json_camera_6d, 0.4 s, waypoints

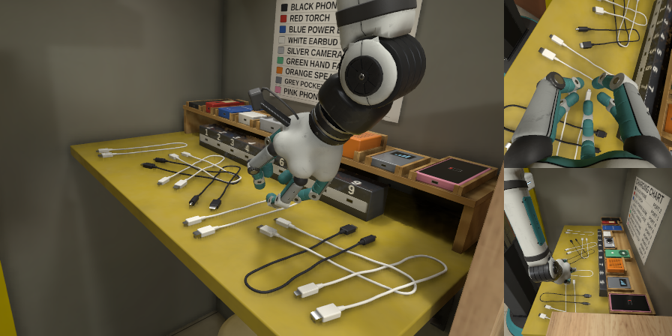R 37 26 560, -40 52 76, 91 12 40, 32, tips 0 -24 146, 23 -7 146, 14 19 147, -14 19 146, -23 -7 146. Base. Camera 300, 5 -94 -34
{"arm": {"position": [0.037, 0.026, 0.560], "rotation": [-0.114, -0.847, 0.519, 0.911, 0.120, 0.396], "gripper": 0.032, "thumb": [0.000, -0.024, 0.146], "index": [0.023, -0.007, 0.146], "middle": [0.014, 0.019, 0.147], "ring": [-0.014, 0.019, 0.146], "little": [-0.023, -0.007, 0.146]}, "base": [0.000, 0.000, 0.000]}

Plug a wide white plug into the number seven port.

{"arm": {"position": [0.042, 0.065, 0.555], "rotation": [-0.290, -0.834, 0.469, 0.810, 0.047, 0.585], "gripper": 0.032, "thumb": [0.000, -0.023, 0.146], "index": [0.022, -0.007, 0.146], "middle": [0.015, 0.019, 0.147], "ring": [-0.014, 0.019, 0.146], "little": [-0.023, -0.007, 0.146]}, "base": [0.000, 0.000, 0.000]}
